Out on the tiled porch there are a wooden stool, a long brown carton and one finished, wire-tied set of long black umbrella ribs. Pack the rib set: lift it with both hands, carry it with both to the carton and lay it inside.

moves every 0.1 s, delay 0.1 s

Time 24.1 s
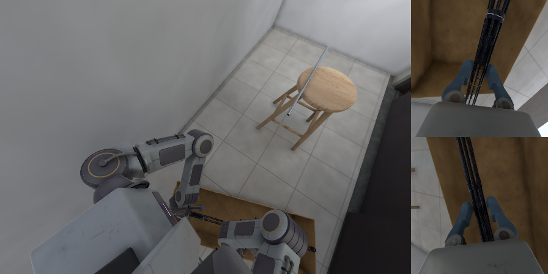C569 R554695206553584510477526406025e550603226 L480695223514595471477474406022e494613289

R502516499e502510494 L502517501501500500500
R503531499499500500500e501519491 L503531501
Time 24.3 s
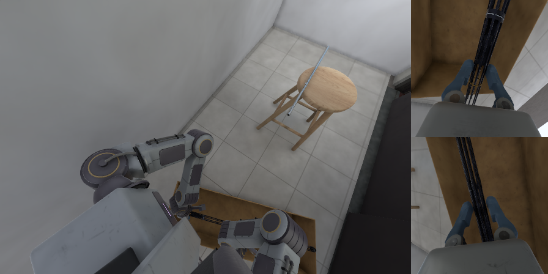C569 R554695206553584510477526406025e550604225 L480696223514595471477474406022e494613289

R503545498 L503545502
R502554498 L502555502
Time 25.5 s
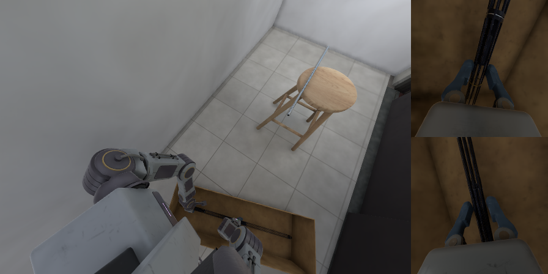C569 R555745206553584509477525406025e534637208 L481745224513595471476474406022e478639272

R501518499 L499518501
R501511500 L499512501
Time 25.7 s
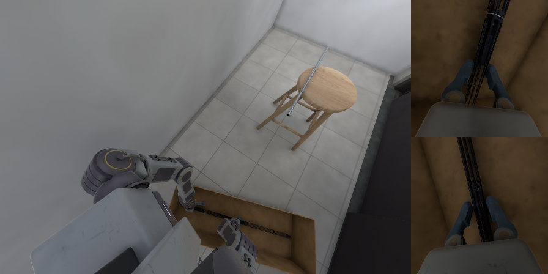C569 R555749206553584509476525406025e531641204 L481749224513595471476475406022e475642269

R501506500
L500503501
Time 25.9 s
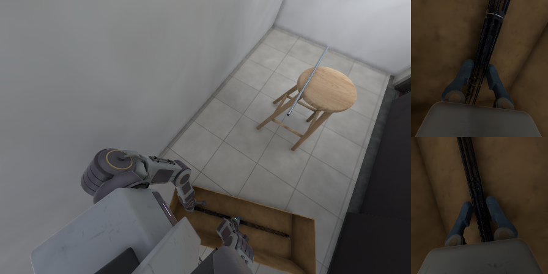C569 R555750206553584509476525406025e528643202 L481751224513595471476475406022e473643267

hold
hold
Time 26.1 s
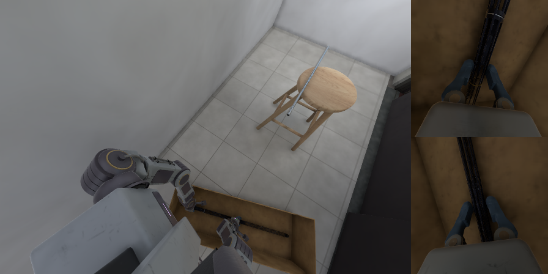C569 R555751206553584509476525406025e528644201 L481751224513595471476475406022e472644266

hold
R501499499499500500523 L500499500500500500526
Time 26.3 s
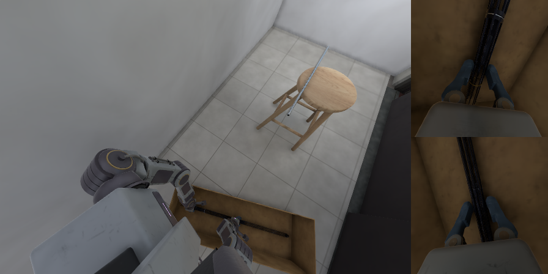C569 R555751206553584509476525406025e528644200 L481751224513595471476475406022e472644266

R501498499
R501497500 L500498501
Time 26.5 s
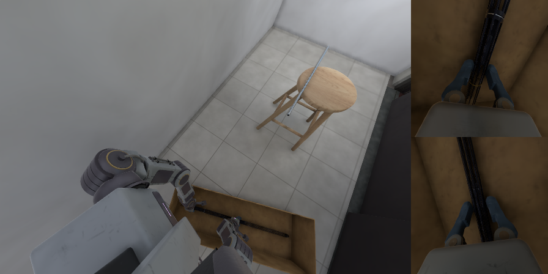C569 R555751206553584509476525406025e528644201 L481751224513595471476474406022e472644266

R501496500 L500496501
R500494500500500500500 L500494500
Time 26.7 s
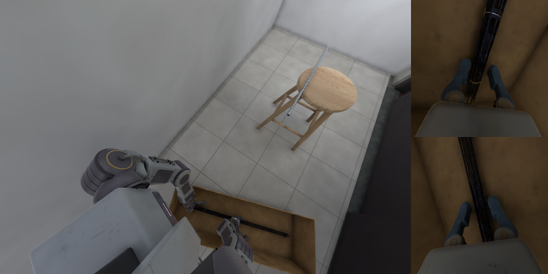C569 R555750206553584509477524406034e528643201 L481751224513595471476475406035e472644267

R500491500 L500490500
R500483500 L500483500
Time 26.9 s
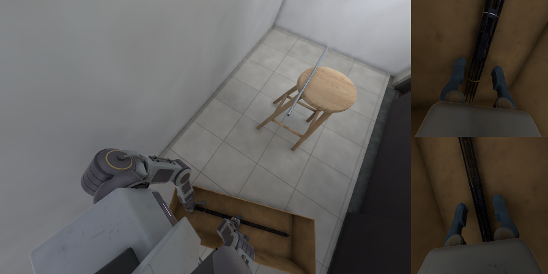C569 R555749205553584509477524406048e529643202 L481750224513595471476475406048e473643267

R500474501e523478523 L500474500e520484518
R500461501 L501462501e526477524
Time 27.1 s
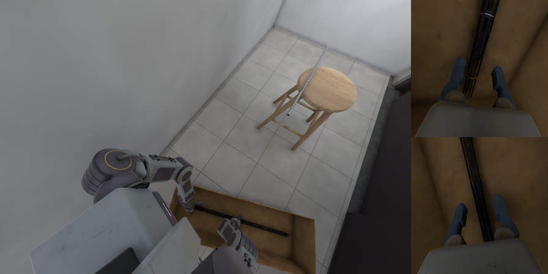C569 R555747205553584509477524406048e531641205 L481747224513595471476475406048e475642270

R501452502 L501452501e528472527
R500446501 L501446501e527469528
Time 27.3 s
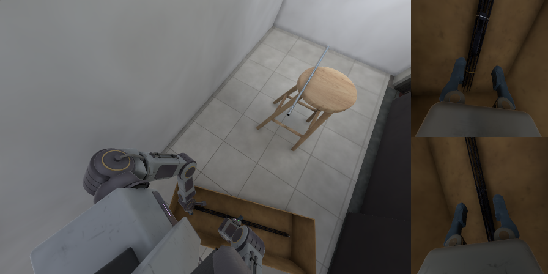C569 R555740205553584509477525406048e536636209 L481740224513595471476475406048e478639273

R500443501 L500444500e524468526
R499443501 L499443499e522468523
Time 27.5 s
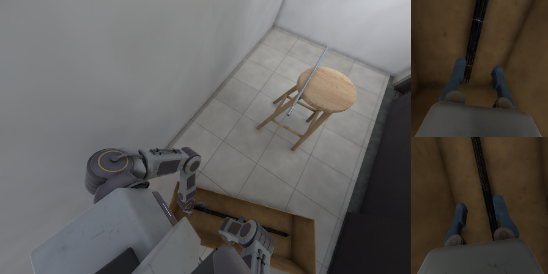C569 R555731205553584509477525406048e540630214 L481731224514595471476475406048e483634278

R500443501 L499443499
R500443501 L500443499
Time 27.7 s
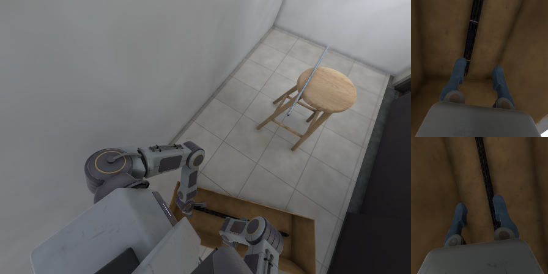C569 R555721206553584509477524406048e545623218 L481722224514595471476475406048e487628282

R501444500 L501445499
R501450500 L501451500
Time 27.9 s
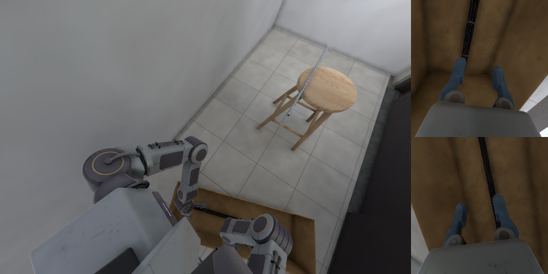C569 R555712206553585509477524406048e548616221 L481712224513595471476475406048e490623286

R501460500 L500460500
R500474501 L500474499
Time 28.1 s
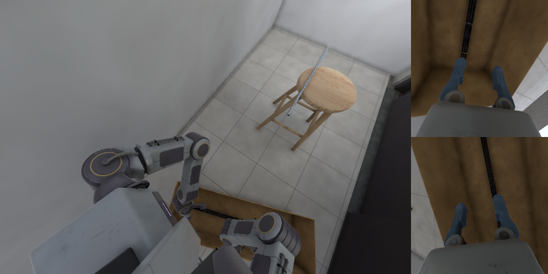C569 R555704206553585509477524406048e550610223 L481704224513595471476475406048e491619288

R500487501
hold
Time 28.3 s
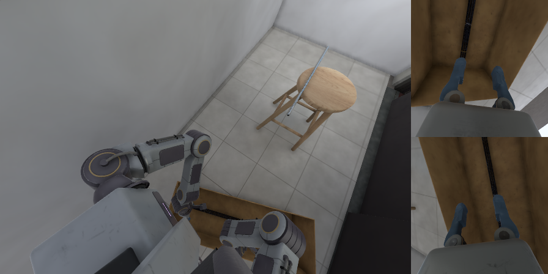C569 R555699206553585509477524406048e551606224 L481700224513595471476475406048e493616289

L500499500
hold
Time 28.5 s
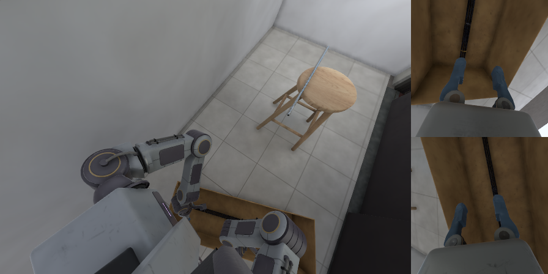C569 R555699206553584509477524406048e551605224 L481700224513595471476475406048e493615290

hold
hold
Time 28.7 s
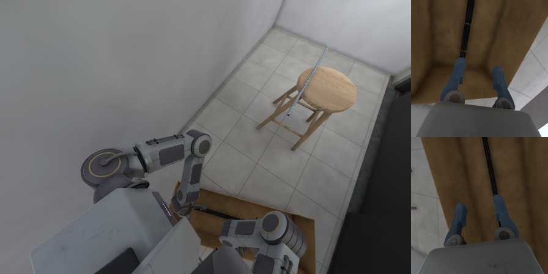C569 R555699206553584509477524406048e551605224 L481699224513595471476475406048e493615290

hold
hold
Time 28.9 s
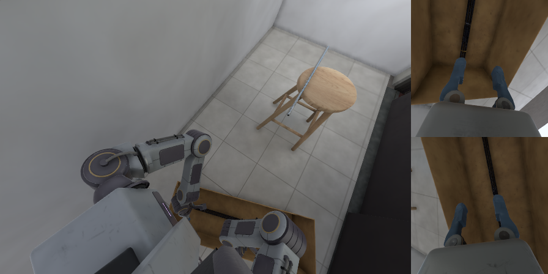C569 R555699206553584509477524406048e551606224 L481699224513595471476475406048e493615290

hold
hold
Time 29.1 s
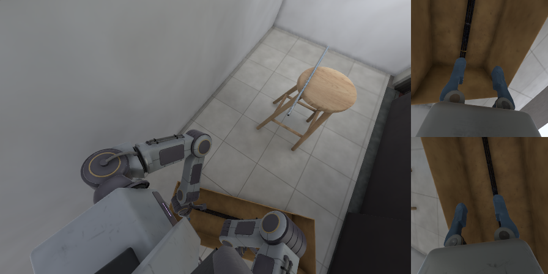C569 R555699206553584509477524406048e551606224 L481699224513595471476475406048e493615290

done
